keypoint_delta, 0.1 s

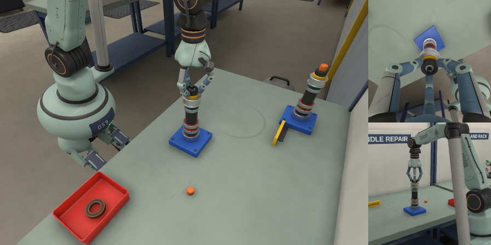R 22 361 535, 0 100 1, -99 0 10, 32, tips 0 -24 147, 20 13 147, -21 11 147. Base. Camera 597, 0 68 73, 100 0 0

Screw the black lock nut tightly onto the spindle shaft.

R500499500504501524496501477t500497500i504502500m497503500
